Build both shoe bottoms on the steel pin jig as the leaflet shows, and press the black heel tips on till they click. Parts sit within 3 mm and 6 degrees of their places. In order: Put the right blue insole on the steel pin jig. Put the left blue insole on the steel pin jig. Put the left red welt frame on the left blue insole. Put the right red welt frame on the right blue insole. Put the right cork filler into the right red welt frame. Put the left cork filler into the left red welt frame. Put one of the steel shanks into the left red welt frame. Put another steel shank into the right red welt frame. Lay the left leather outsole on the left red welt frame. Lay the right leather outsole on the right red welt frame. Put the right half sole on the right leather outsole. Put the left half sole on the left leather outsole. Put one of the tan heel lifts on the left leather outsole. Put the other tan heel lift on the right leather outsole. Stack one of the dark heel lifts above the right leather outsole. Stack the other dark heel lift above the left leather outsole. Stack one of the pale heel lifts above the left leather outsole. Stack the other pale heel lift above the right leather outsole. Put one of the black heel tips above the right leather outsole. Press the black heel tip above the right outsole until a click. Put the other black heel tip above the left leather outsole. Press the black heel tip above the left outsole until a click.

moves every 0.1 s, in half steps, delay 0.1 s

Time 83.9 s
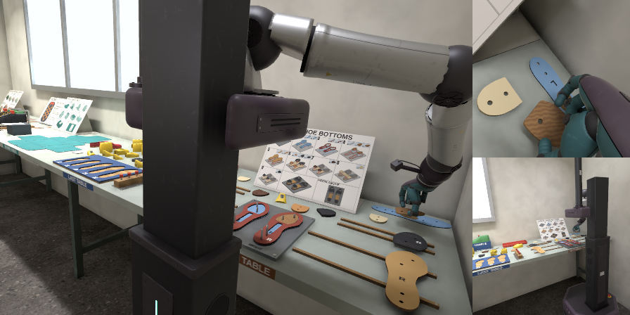C513 R642578452500600500522500598031t516515609i516577608m506544565r490542558l478541553e589479366

R379472503500460500500
R366490505502456500500
R362498504502454502500
R362498504500454502500
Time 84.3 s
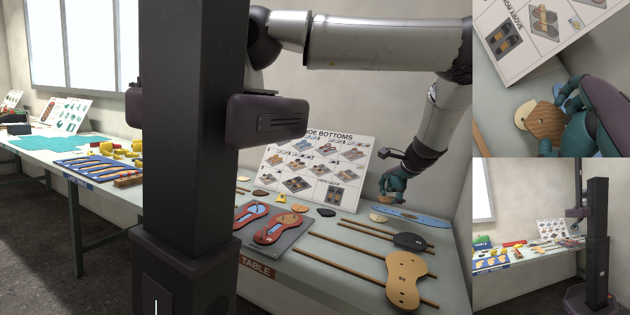C513 R622573453501600500499500600032t516515608i516578608m506545563r490543557l478542551e588474360

R362498504500454502500
R362498504500454500500e496494489
R362500504500454500500e499496496
R362500504500454500500e501500504
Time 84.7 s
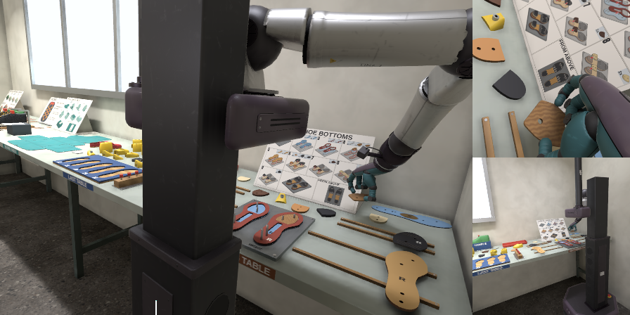C513 R598573454500600500472500596032t516515608i516578608m506545563r490543557l478542551e587473358

R364498504500456502500
R364498504500456502500
R362498504500456502500
R363500502500454500500
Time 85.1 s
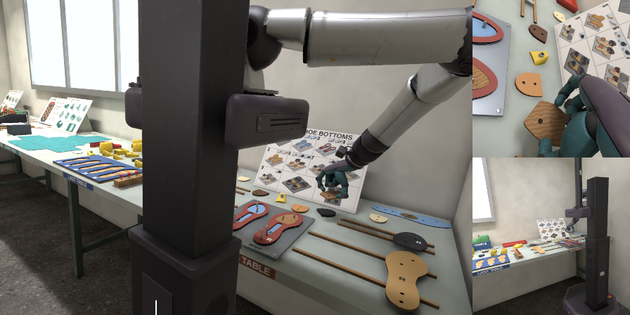C513 R575573454500600500447500585032t516515608i516578608m506545563r490543557l478542551e588471361

R362498504500454500500
R365500502500456500500e515498556
R364498504500456502500e515502566
R363498502500456502500
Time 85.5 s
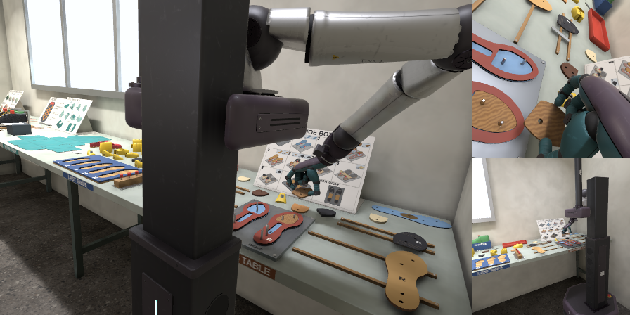C513 R552573455501600500426500568032t516515608i516578608m506545563r490543557l478542551e591470371

R365500502500454500500
R371508504500456500500
R385524503500462500500t501505499m500500499r500500499l500500499
R420550502500474502500
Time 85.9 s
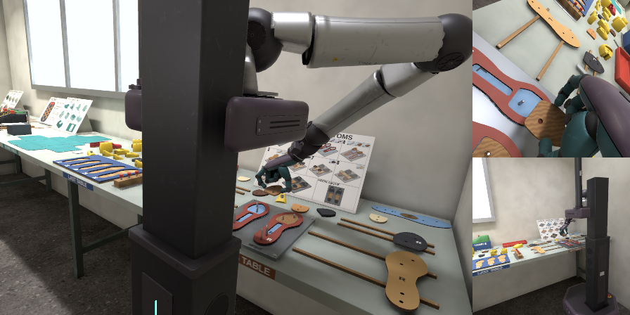C513 R529574456500600500411500545032t516515608i516578608m506545563r490543557l478542551e592469389

R458568497e498556547
R486558497e499550516
R496532497e500528502
Re498514500
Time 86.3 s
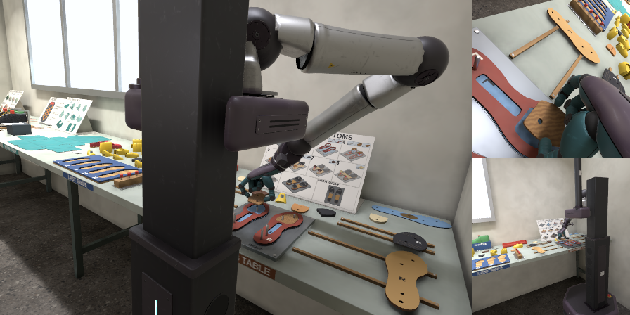C513 R521583456500600500407500538032t516515608i516578608m506545562r490543556l478542551e592477396

hold
hold
R500500498
hold
hold
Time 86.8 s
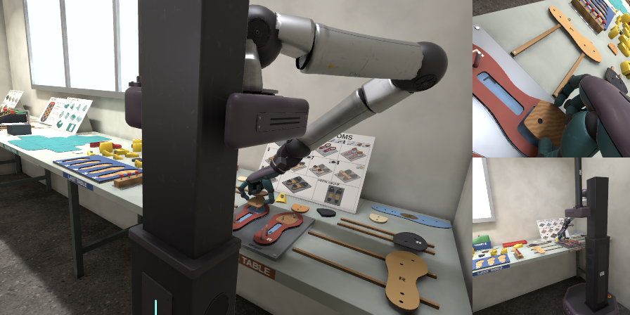C513 R521584456500600500407500538032t516515608i516578608m506545562r490543556l478542551e592478395

R502504500494498499500
R502508502488496500500
R502508502488496500500
R500508500
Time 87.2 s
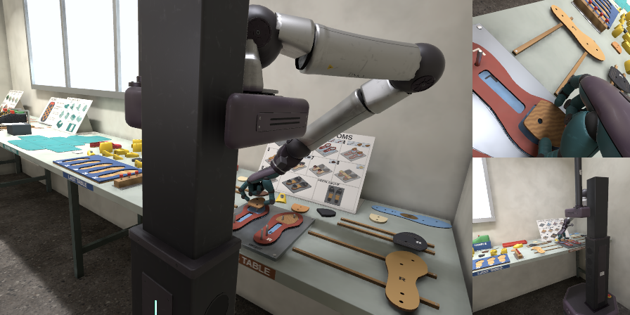C513 R522585456500600495407502536032t516515608i516578608m506545562r490543556l478542551e592479398

R500508498
R498510498
R498508500
hold
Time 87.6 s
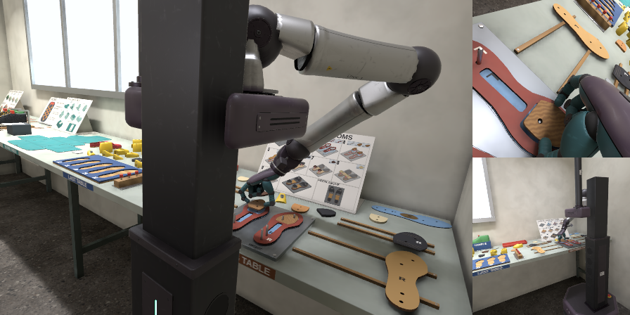C513 R522587456500600494407502536032t516515608i516578608m506545562r490543556l478542551e591480399

hold
hold
R498502498t501507499i500494498m500500501
R498506498
Rt500502500i500498500m500500501
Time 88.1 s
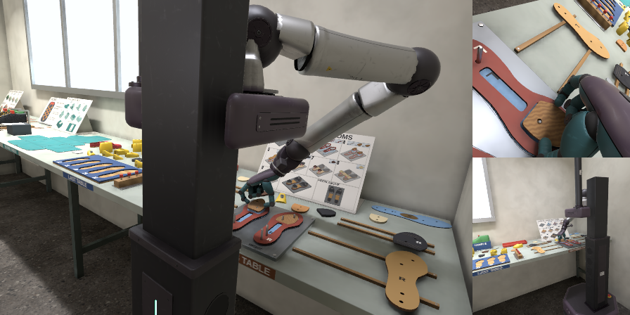C513 R522587456500600494407502536032t516515608i516577608m506545563r490543556l478542551e591480399

R500500500t499499501i500501500m500500499
R500496500t500497505i500504504m500500499
R500490500t500494508i500504506
R498476498t499497504i499505507m500499505r500500503l500498504
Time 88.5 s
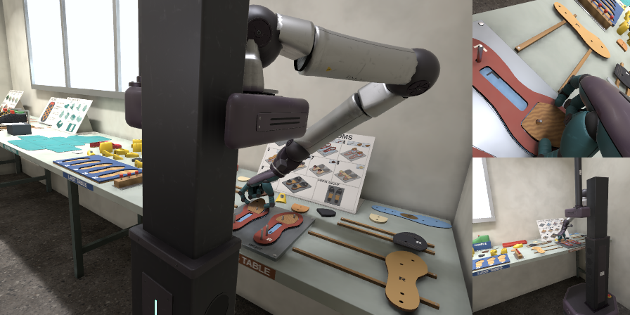C513 R522587456500600494407502536035t516513612i516580610m506545562r490543556l478542551e591480399

R498460498t499498502i499503505m500498507r500499504l500499503
R498450498m500499508r500498507l501498506
R498452500m500500506r500499504
R498466500m500500505r500501503l500500503
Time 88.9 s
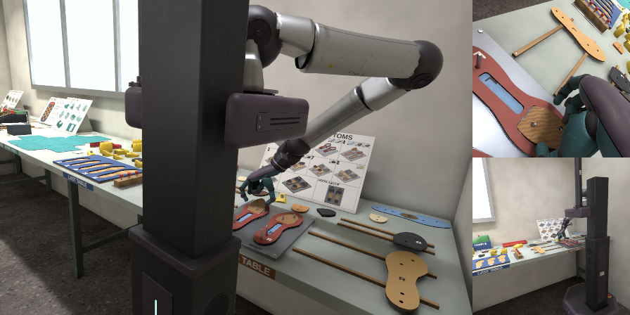C513 R522581456500600494407502536039t515510615i515584616m506543570r490541562l478540555e592474398

R500482500r500500502l500500502
Rr500500502l500500502
hold
Rr500499501
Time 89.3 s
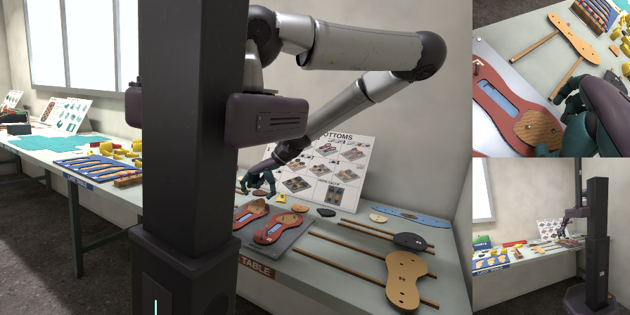C513 R522578456500600494407502536039t515510615i515584617m506543574r490540565l478540559e592472398

Rr500499501
Rl501499501
Rr500500501
hold
R498500498
R499500496
hold
R500500498
hold
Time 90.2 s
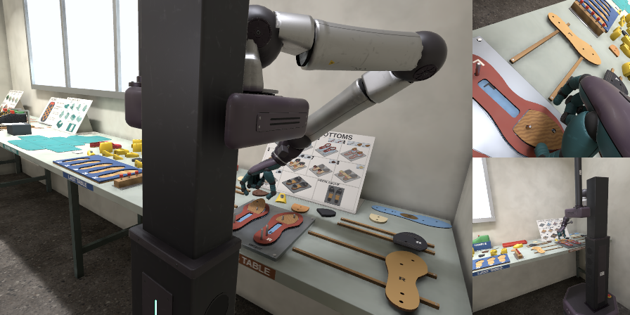C513 R522578456500600494407502536039t515510615i515584617m506543574r490540566l479539560e592472398

hold
hold
R498482498e502492490
R498464498
R498450498
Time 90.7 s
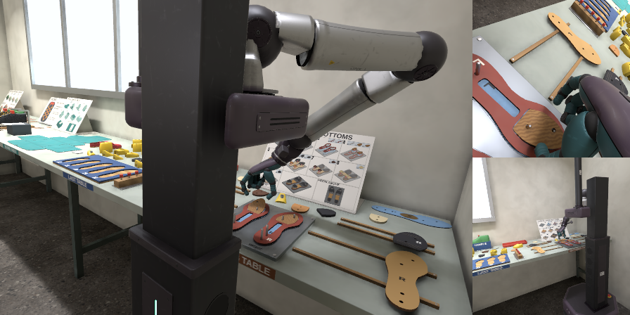C513 R522577456500600494407502536039t515510615i515584617m506543574r490540566l479539560e592471396

R498452498
R498468500
hold
hold
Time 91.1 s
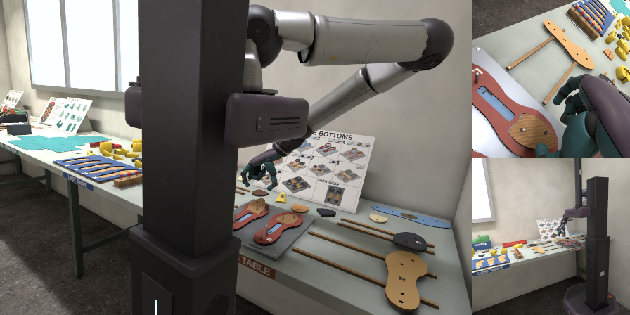C513 R522570456500600494407502536039t515510615i515584617m506543574r490540566l479539560e592467395

R498498498
hold
hold
B499505500
B498513500
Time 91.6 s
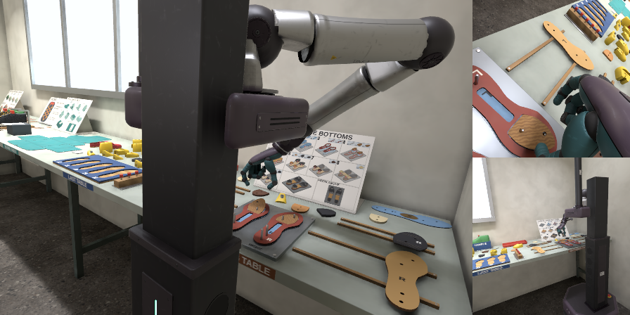C513 R522569456500600494407502536039t515510615i515584617m506543574r490540566l479539560e592466395

B497522500
B496531500
B495540500
B494548500
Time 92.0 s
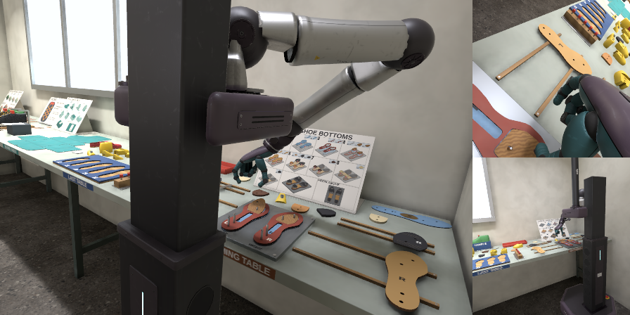C513 R511569462500600494407502536039t515510615i515584617m506543574r490540566l479539560e581466402

B493554500
B492559499
B491563499
B490567500
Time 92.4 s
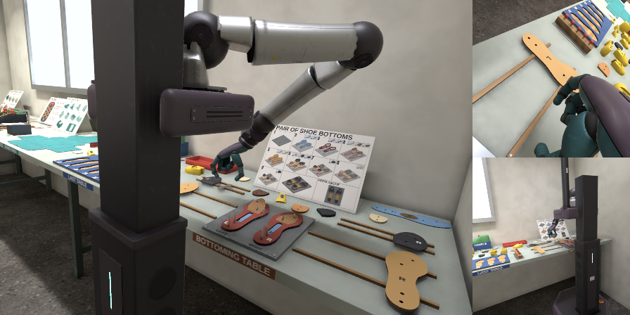C513 R489569475500600494407502536039t515510615i515584617m506543574r490540566l479539560e559466414

B490570500
B491571500
B491570499
B491568500
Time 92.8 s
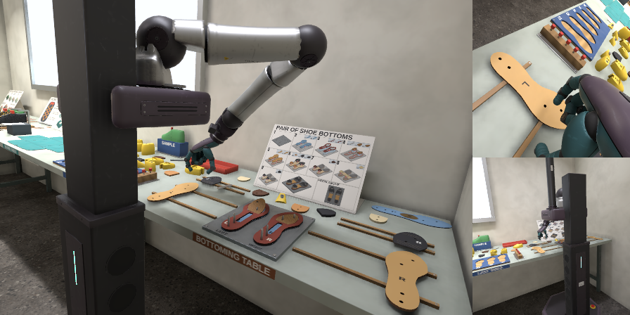C513 R463569490500600494407502536039t515510615i515584617m506543574r490540566l479539560e533466429

R500498498 B491566500
B492562500
B492557499
B493550500
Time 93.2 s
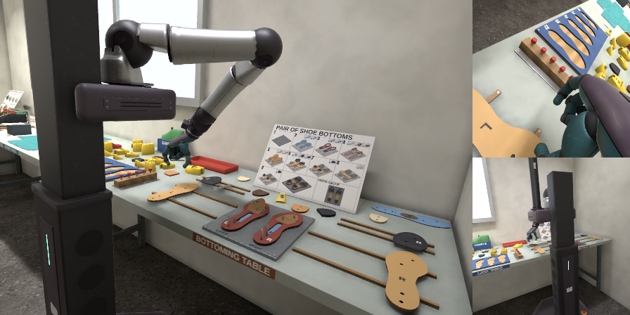C513 R440569504500600493407502536039t515510615i515584617m506543574r490540566l479539560e510466443

B494543500
B495535500
B496527499
B498518500
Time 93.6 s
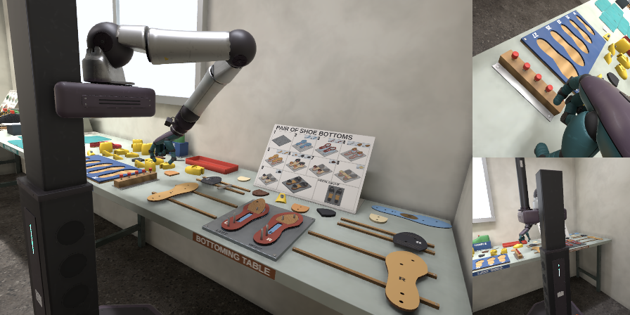C513 R426569512500600493407502536039t515510615i515584617m506543574r490540566l479539560e496466451

B499509500
hold
hold
hold
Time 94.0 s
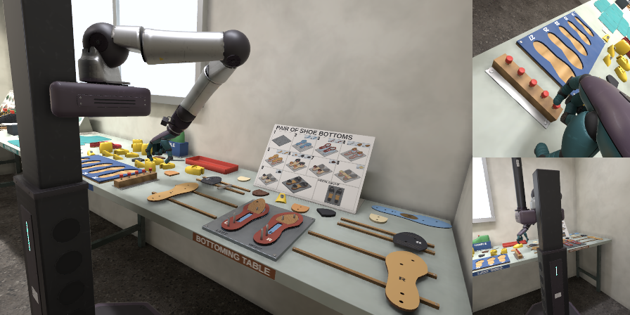C513 R425569513500600494407502536039t515510615i515584617m506543574r490540566l479539560e494466452

hold
R496500530502508498500t500501499i500498497
R493500562505518497500t502512491i502489491
R489498600506528493500i502489492
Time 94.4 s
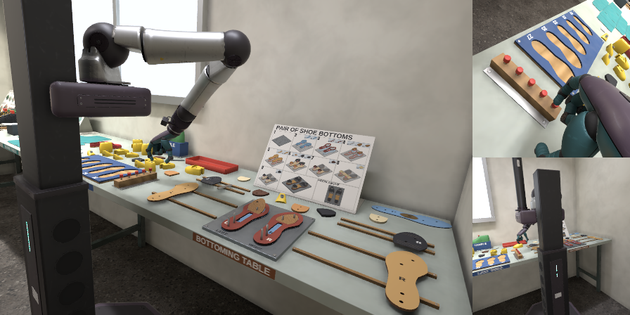C513 R424569517500600495409502540034t516513613i515580613m506543574r490540566l479539560e494466455

R485498620508534493500t501509493i501490495
R483498631508536491500t500505498i501494499
R484500634510538492500t500502500i501495500
R484500634510538492500t500501500
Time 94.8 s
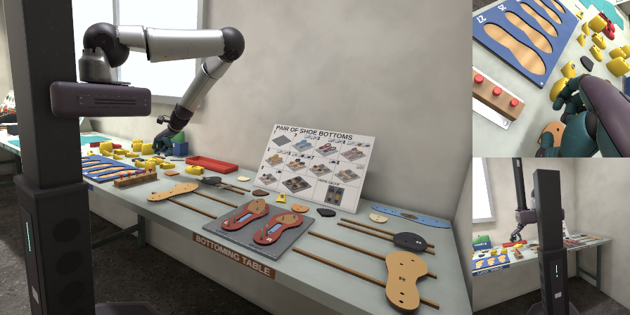C513 R422570539504600497419505558018t517523607i517569608m506543574r490540566l479539560e487457478

R484498636510540492500t500503500i500498500
R484496636510538492500
R485494640510538492500t500500499i500498499
R487494640510538490500t500503499i500495498m500500498r500500498l500501498
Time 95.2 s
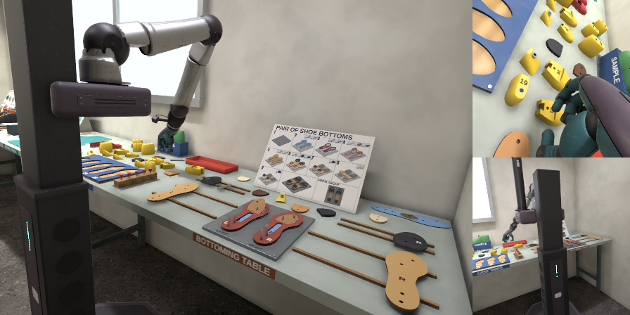C513 R419570563508600500435505576015t517525606i517567608m506543574r490540566l479539560e463442506

R489496639510540490500t500500499i500499499m500501500r499500500l500501500
R488496638510540490500t500504499i500497499m500500499r500500499l500500499
R488496638512540490500t501500501i500503501m500500502r500500501l500500501
R488496636510538490500m500500501
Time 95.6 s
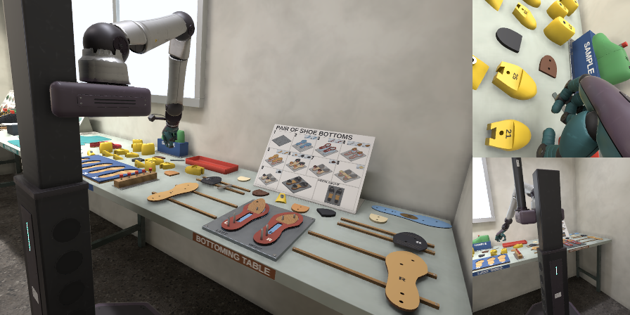C513 R417570587514599503454504589011t517528605i518564607m506543573r490540565l479539559e437439521

R489500632510538490500
R488524618508534491500
R488554596508528493500
R494580558505518495500
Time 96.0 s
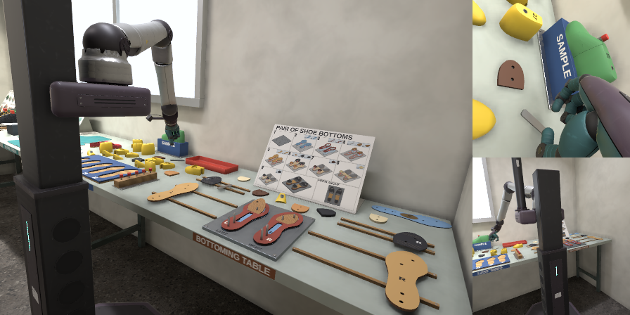C513 R415573609519598504473501596014t518527607i518567608m506544574r490540566l479539560e416449530

R499588524
R504566503
R505536495
R503512496
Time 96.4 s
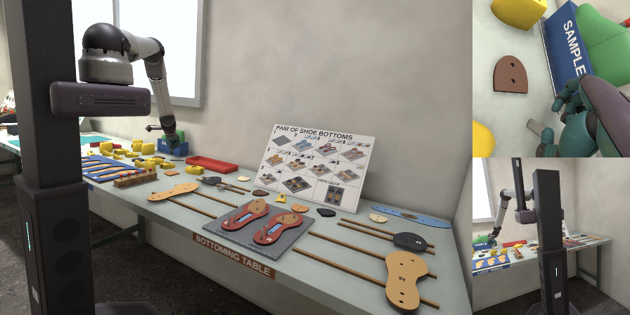C513 R415585612520598504477500597014t518527607i518567608m506544574r490540566l479539560e411461532

hold
hold
hold
hold
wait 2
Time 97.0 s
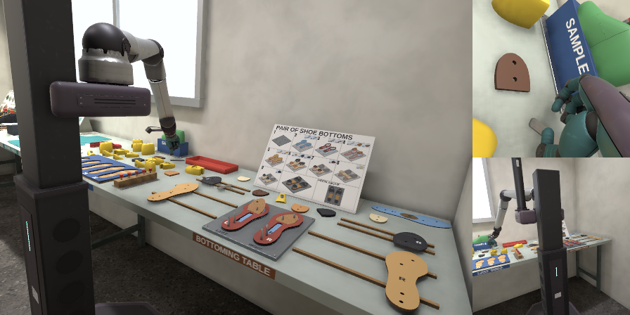C513 R415586612520598505477500597014t518527607i518567608m506544574r490540566l479539560e410462532

R503496495
hold
hold
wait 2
R508516500500502500500
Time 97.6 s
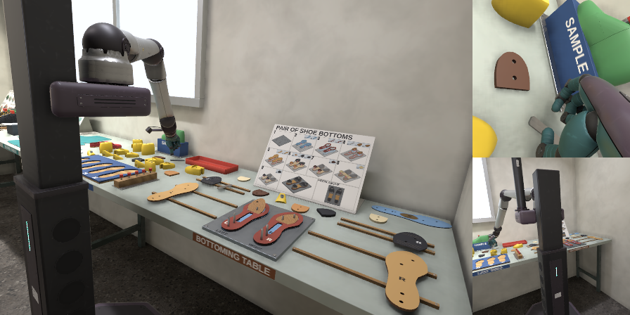C513 R415585612520598505477500597014t518527607i518567608m506544574r490540566l479539560e410462532

R514532503500504500500
R514542503
R508536502
R502528498502502500500
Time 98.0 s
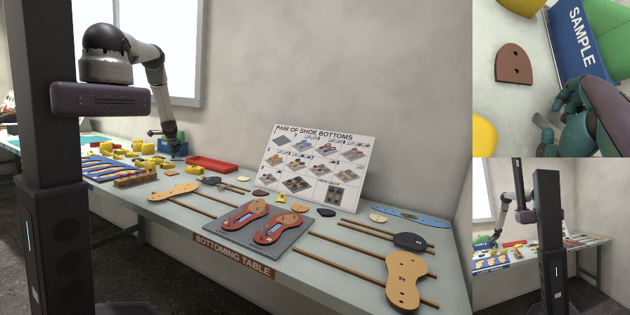C513 R417591613520598504479501598014t518527607i518567608m506544574r490540566l479539560e411468533

R500520498
R498510498
hold
hold
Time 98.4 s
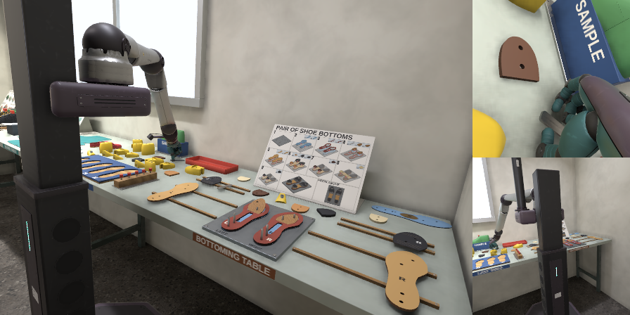C513 R417594613520598504480500598014t518527607i518567607m506544574r490540566l479539560e411471533

hold
Rt500505500i500495501
hold
hold
Rt500502500i501495500
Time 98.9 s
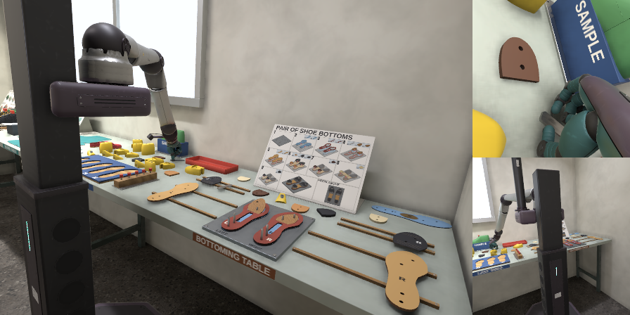C513 R417594613520598505480500598007t518531607i518563608m506544574r490540566l479539560e410471533

Ri501495500
Rt500502500i501495500
Rt500503500i500495500
Rt500500499i500499499
Rt500502498i500497498m500500498r500500498l500500498
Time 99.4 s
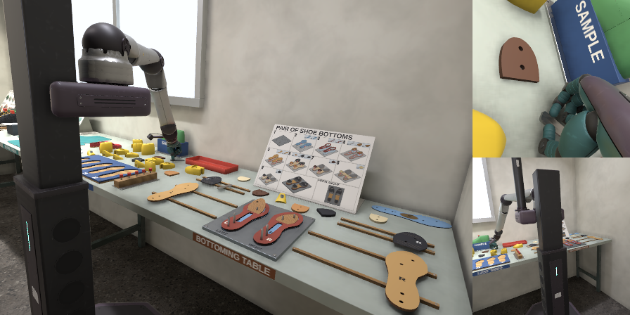C513 R417594613520598505480500598004t517532607i518558608m506544574r490540566l479539560e410471533

Rm500500497r500500497
R500500498t501504499i501496499m500500497l501500497
Rm500500497r500500497
Rt500503498m500500497r500500497l501501498
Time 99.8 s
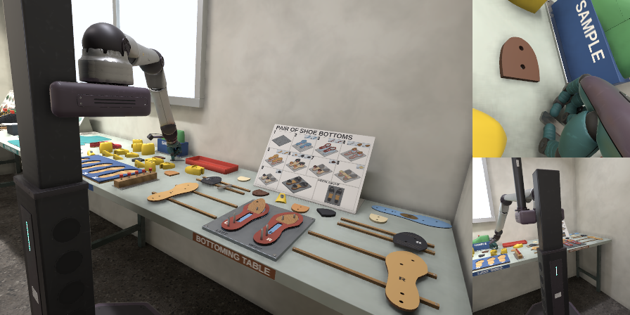C513 R417594613520598504480500598004t518533607i519558608m506544571r490540563l479539557e410471533

Rm500500497l500500498
Ri500496498m500500497r500500497l500500498
hold
Rm500500497r500501498l500501498
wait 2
